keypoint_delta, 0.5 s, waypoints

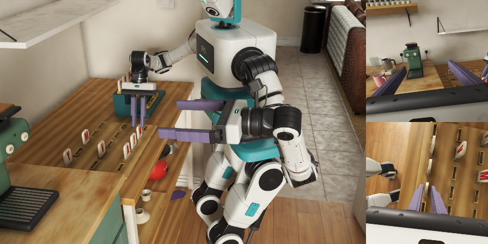R -201 685 1354, -6 95 -31, -98 0 20, 24. L -35 394 803, -95 7 29, 29 -5 96, 128. Base. Camera 760, -1 45 89, 100 3 0

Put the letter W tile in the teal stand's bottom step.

R500522499 L500500500 B500500500
